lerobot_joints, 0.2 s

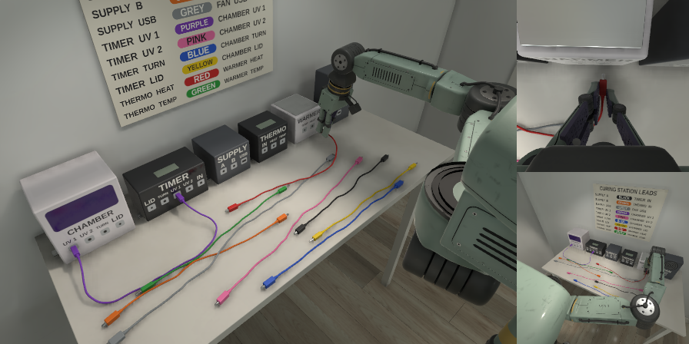R joints 76 96 -91 80 95 -78 3, 758 -348 55, 21 0 -98, 2 -100 0, 11. Torso joints 592. Base. Camera 156 394 647, 61 -48 -63, -63 -77 -3
{"j1.pos": 76.2, "j2.pos": 96.1, "j3.pos": -90.5, "j4.pos": 80.3, "j5.pos": 95.4, "j6.pos": -78.4, "j7.pos": 3.1, "grip.pos": 9, "t1.pos": 591.8, "forward.pos": 0.0, "left.pos": 0.0, "turn_left.pos": 0.0}

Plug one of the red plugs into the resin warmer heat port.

{"j1.pos": 74.0, "j2.pos": 95.8, "j3.pos": -90.4, "j4.pos": 77.6, "j5.pos": 95.2, "j6.pos": -78.7, "j7.pos": 2.6, "grip.pos": 0, "t1.pos": 591.8, "forward.pos": 0.2, "left.pos": 0.0, "turn_left.pos": 0.0}
